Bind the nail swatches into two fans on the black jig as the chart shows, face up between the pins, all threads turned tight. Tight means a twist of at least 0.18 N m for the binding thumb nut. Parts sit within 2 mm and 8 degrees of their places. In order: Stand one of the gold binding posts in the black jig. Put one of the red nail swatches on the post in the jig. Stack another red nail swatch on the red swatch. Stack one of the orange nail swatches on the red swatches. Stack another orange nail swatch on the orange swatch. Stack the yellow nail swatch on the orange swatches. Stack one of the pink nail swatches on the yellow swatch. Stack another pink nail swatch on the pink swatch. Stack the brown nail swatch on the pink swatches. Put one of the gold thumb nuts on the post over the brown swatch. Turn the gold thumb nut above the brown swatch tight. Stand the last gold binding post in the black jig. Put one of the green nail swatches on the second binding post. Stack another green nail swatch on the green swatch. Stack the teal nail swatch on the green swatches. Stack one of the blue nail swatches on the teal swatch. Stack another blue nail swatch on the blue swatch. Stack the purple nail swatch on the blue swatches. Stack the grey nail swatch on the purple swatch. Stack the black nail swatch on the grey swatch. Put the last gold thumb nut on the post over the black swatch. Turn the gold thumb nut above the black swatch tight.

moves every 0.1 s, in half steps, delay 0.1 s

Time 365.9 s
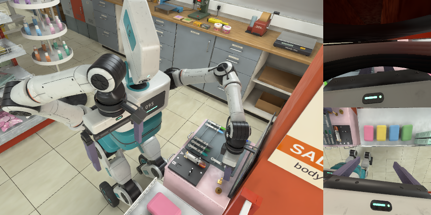C542 R473619333500600500428500431128e409587352 L579690358510599493445500417032e575613437

L500514500502504502500
L500514500
L500508500
hold
hold
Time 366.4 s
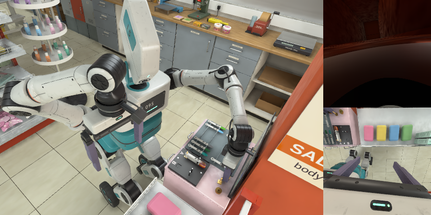C542 R473619333500600500428500431128e409587352 L579692358507600495440500420032e576616436

L500500500500500500469
hold
hold
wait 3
L500496500
L500478500
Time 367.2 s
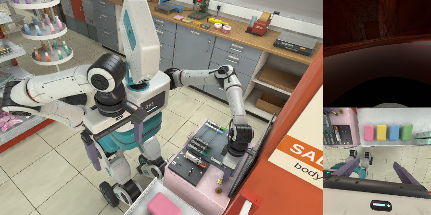C542 R473619333500600500428500431128e409587352 L579692358507600495440500420025e576616436

L498454502
L479438511e487466515
L458436523e484454525
L433456540
L415484549
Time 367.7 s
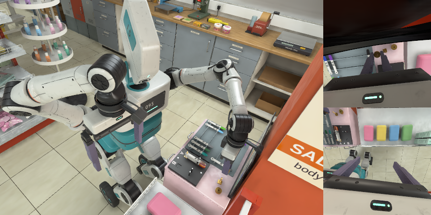C542 R473619333500600500428500431128e409587352 L574680361508600494440500420025e573609440

L407498552
L404500554e488468529
L404500554e482466525
L411500552e483472519
L427502542e485480513
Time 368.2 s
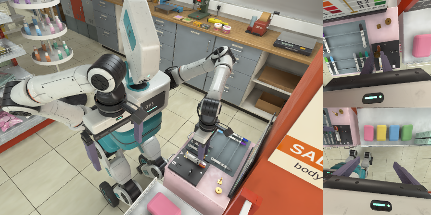C542 R473619333500600500428500431128e409587352 L546678377508599494440500420025e569598450

L446504529
L471508516
L492510505
hold
L500502498
